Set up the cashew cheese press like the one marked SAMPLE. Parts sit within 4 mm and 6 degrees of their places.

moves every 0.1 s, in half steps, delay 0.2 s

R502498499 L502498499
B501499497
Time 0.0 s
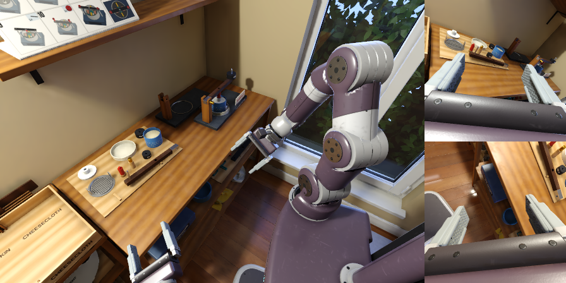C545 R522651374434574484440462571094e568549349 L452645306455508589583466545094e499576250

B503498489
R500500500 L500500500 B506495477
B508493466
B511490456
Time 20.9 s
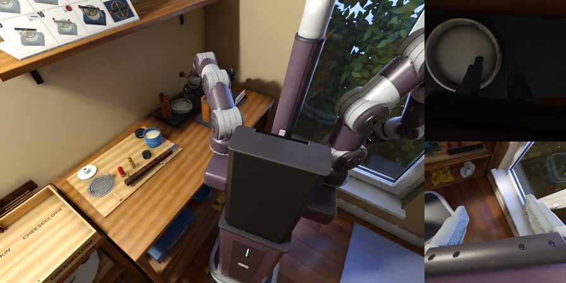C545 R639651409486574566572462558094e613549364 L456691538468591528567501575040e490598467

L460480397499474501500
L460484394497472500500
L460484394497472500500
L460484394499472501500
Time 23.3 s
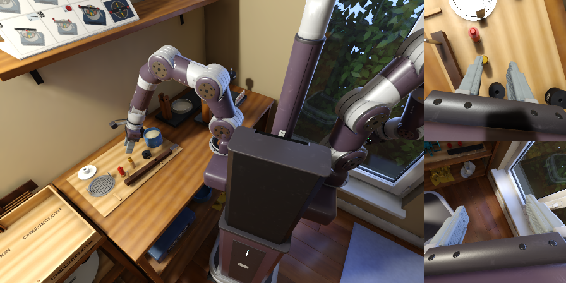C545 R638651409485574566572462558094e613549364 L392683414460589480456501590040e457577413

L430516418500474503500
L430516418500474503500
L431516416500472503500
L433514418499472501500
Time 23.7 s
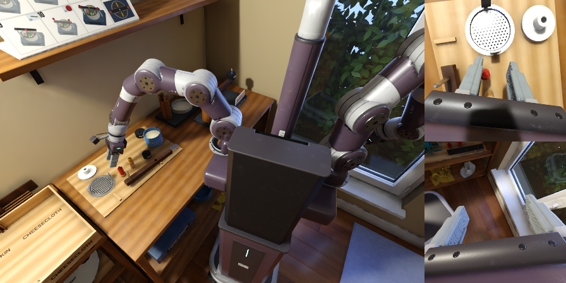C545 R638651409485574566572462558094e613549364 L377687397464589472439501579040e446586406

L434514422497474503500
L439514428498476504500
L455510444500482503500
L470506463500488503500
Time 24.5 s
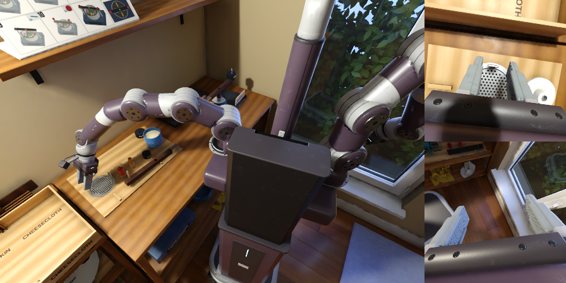C545 R638651409486574566572462558094e613549364 L359692375471589464422500562040e434603397

hold
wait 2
L503498503
hold
hold
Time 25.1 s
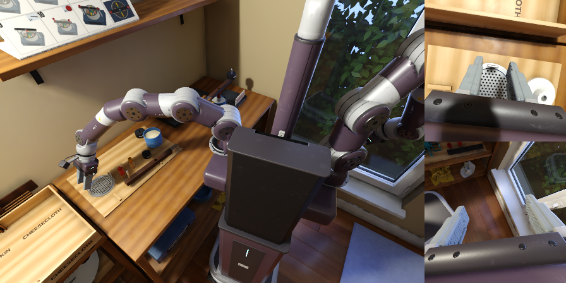C545 R638651409486574566572462558094e613549364 L358692375471588464422500562040e434603397

L503498500
hold
L504506499500496500500
L506522497500492500500
L504534496500490500500
L502534496
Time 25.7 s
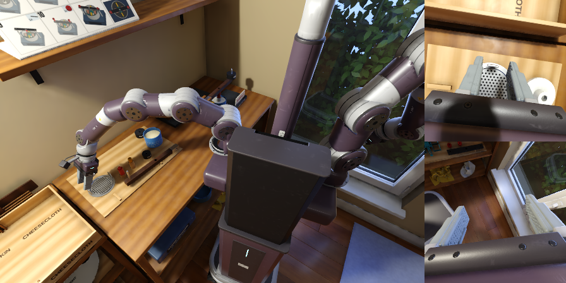C545 R638651409486574566572462558094e613549364 L359693375472588463420500561040e433605397

L499530496
L500526494
L499516496499500501500
hold
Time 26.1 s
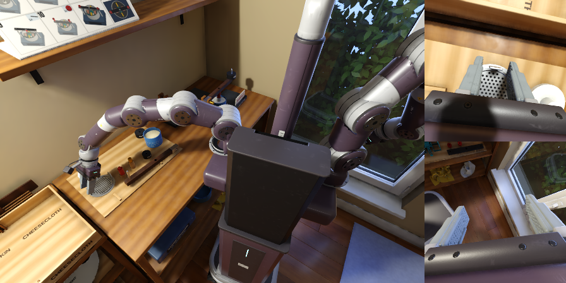C545 R638651409486574566572462558094e613549364 L359701374473589462418500558040e432612396

L501500501
hold
hold
L503496500500500500460
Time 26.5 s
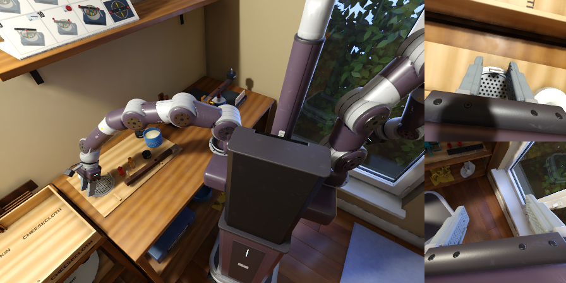C545 R638651409486574566572462558094e613549364 L358703374473588461418500558040e432613396

hold
hold
hold
hold
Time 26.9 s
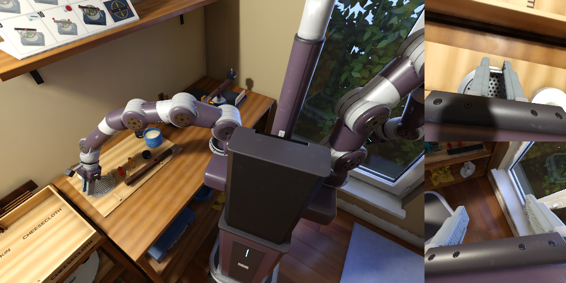C545 R638651409486574566572462558094e613549364 L358703374473588461418500558022e432613396

hold
L504472504
L504444507
L507426513
L509418521501502499500
L509418547501508499500
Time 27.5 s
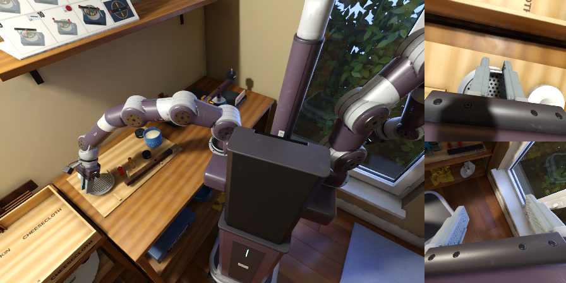C545 R638651409486574566572462558094e613549364 L359696374473588461418500558022e433605397

L508422572501514501500
L509428591501518501500
L512434596501520501500
L513438601501520501500
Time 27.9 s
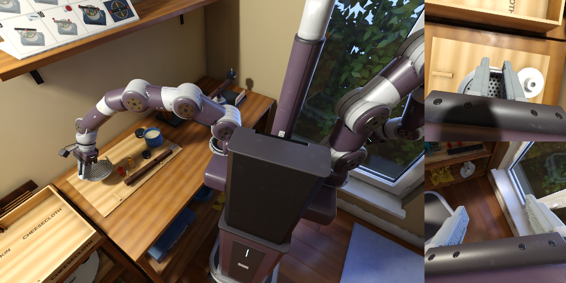C545 R638651409486574566572462558094e613549364 L360679386469588464423499564022e438592403

L516444604501522501500
L520450605501522501500
L523456608501524501500
L526458608501524501500
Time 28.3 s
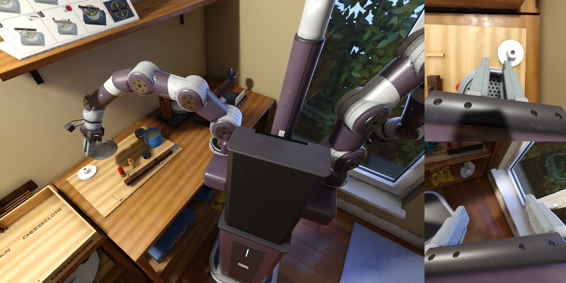C545 R638651409486574566572462558094e613549364 L363667407463588470434498575022e445583413

L527460610501524501500
L532464608501524501500
L537468608501526501500
L540470608501526501500
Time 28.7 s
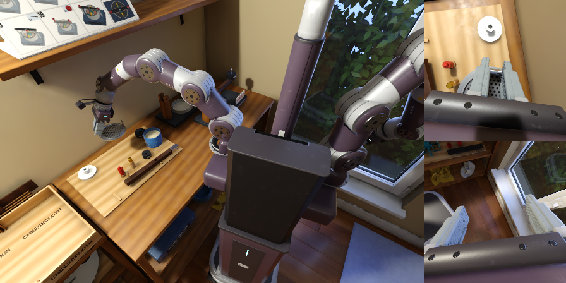C545 R638651409486574566572462558094e613549364 L368659430457587477448497585022e451578421

L543472606501524501500
L547474604501524501500
L550478604501526501500
L551478603501526501500
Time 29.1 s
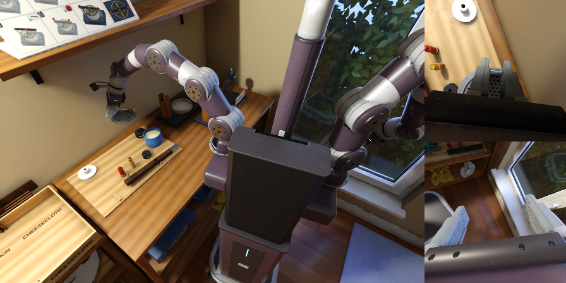C545 R638651409486574566572462558094e613549364 L376653453452586485465496593022e458575429

L556480602501526501500
L560482598501526501500
L563482595501526501500
L566484595501526501500
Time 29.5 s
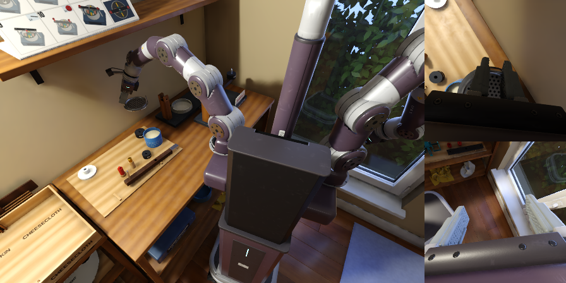C545 R638651409486574566572462558094e613549364 L387650475449586495483496598022e465573437

L570486593501526501500
L573490591501526501500
L576490588501526501500
L580492584501526501500
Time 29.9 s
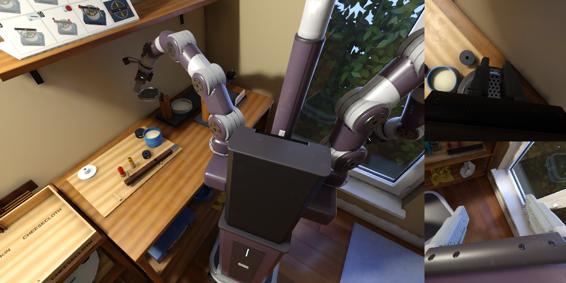C545 R638651409486574566572462558094e613549364 L401647496447585505502495600022e473573443

L582494582501526501500
L585496580501526501500
L586498575501526501500
L589502573501528501500
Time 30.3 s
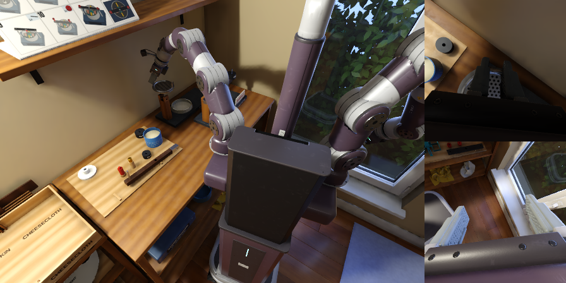C545 R638651409486574566572462558094e613549364 L418646515448584515521495598022e481574450

L590504568501528501500
L593508566500526500500
L593514566500526500500
L593522563500528500500
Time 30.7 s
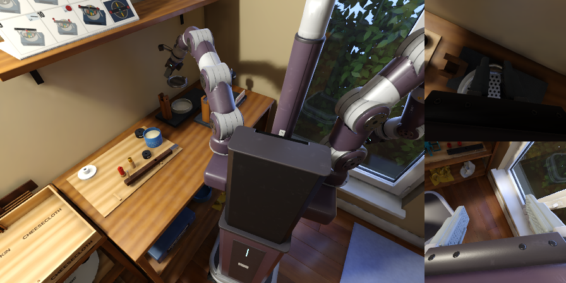C545 R639651409486574566572462558094e613549364 L437647531450583526540496591022e489576455

L591534557500528500500
L577552551499526499500
L553572541494524497500
L505584520494514497500
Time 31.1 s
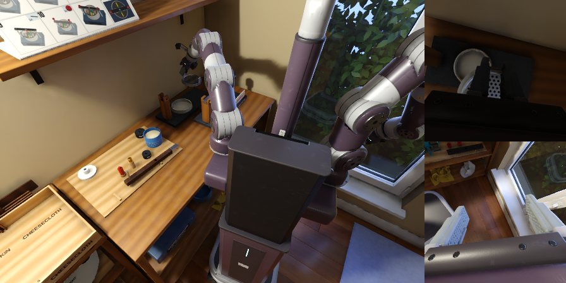C545 R639651409486574566572462558094e613549364 L456654545456583534558497582022e496583462

L460588496494504494500
L431580474494498494500
L416570461496492496500
L415558457496490496500
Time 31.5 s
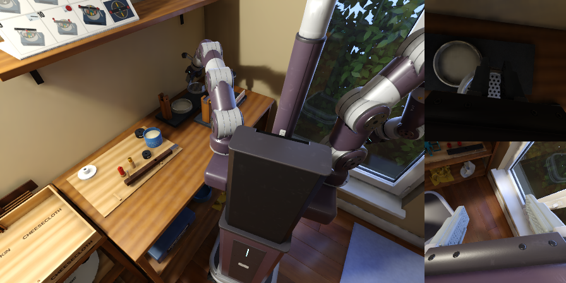C545 R639651409485574566572462558094e613549364 L455673548461586534564499577022e491595467

L422552456494490497500
L446542466496492498500
L469532480499494499500
L487516490
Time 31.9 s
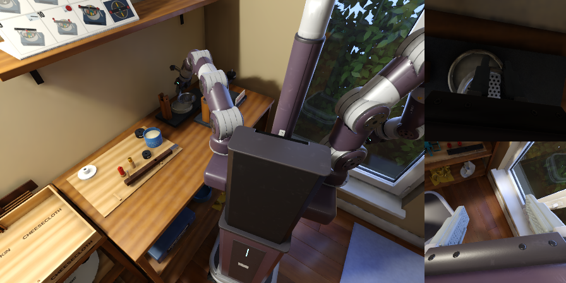C545 R638651409486574566572462558094e613549364 L439686540462588528559500581022e482602467

hold
L500494497
hold
hold
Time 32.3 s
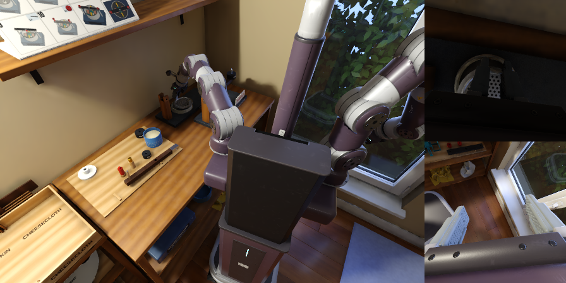C545 R639651409486574566572462558094e613549364 L436690539462588527558500582022e481604467

L497498497
L493498498
L492498500500502500500
L492500500
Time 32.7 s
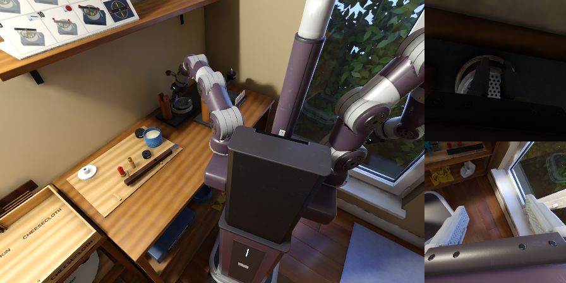C545 R639651409486574566572462558094e613549364 L435690539462588527558500582022e480605467

L493500498
L494500500
L496502498
L499506499
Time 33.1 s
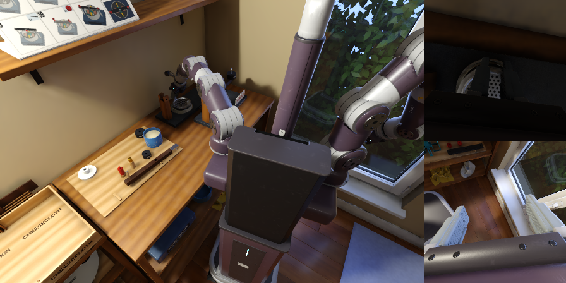C545 R639651409486574566572462558094e613549364 L433691539462588527558500581022e479607467

L500506497500502500500
L500504497
L502506496
L503506497
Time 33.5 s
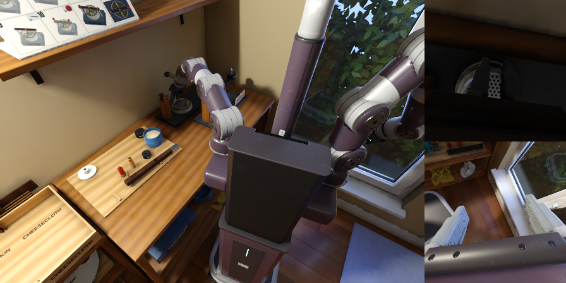C545 R639651409486574566572462558094e613549364 L433693539462588528559500581022e479608467

L503506497
L500504497
L500506497
L501506499
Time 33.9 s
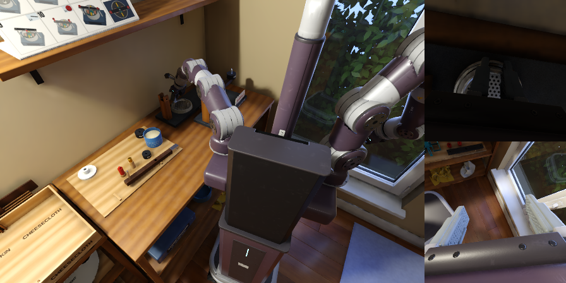C545 R639651409486574566572462558094e613549364 L433695539462588528559500581022e479610468

L503506497
L502504496
L502502496
hold
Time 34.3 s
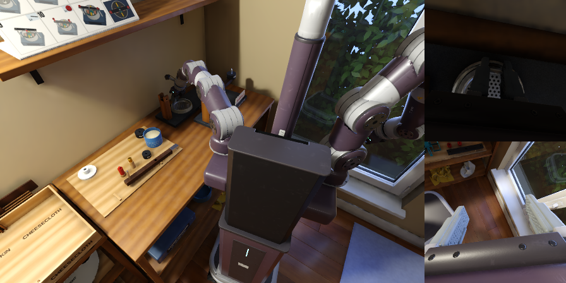C545 R639651409486574566572462558094e613549364 L433697540462588528559500581022e479612468

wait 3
L502494496
L502492493
hold
hold
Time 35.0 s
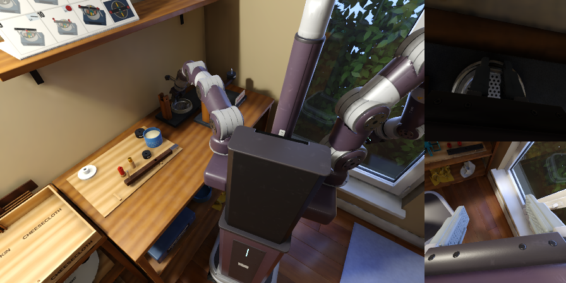C545 R639651409486574566572462558094e613549364 L433697539462588528559500581022e479611468

L502498496499500499500
hold
L501496499
L501494501
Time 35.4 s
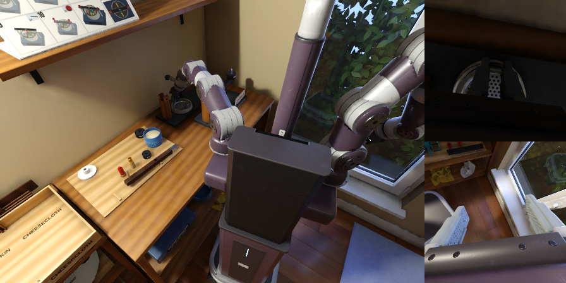C545 R639651409486574566572462558094e613549364 L433697539462588528559500581022e479611468

L503494503
hold
hold
hold
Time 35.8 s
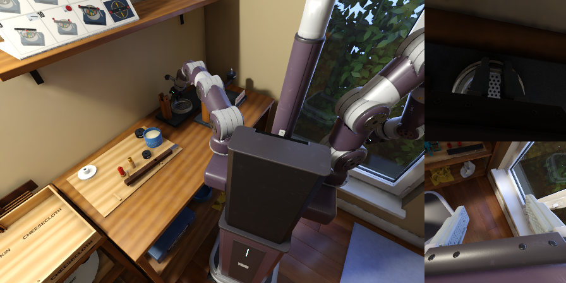C545 R639651409486574566572462558094e613549364 L433697540462589527559500581022e479612468

L500496497500500500518
hold
hold
hold
hold
